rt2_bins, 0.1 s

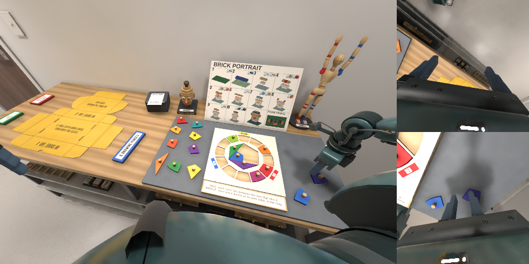R 280 -490 71, 0 -1 -100, 39 -92 1, 28. L 375 383 242, 0 0 -100, 0 100 0, 110. Base. Camera 108 -20 534, 69 -17 -71, -24 -97 0

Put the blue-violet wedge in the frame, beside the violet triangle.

0 125 122 126 128 128 128 191 128 128 128 128 128 128 0 128 128 128
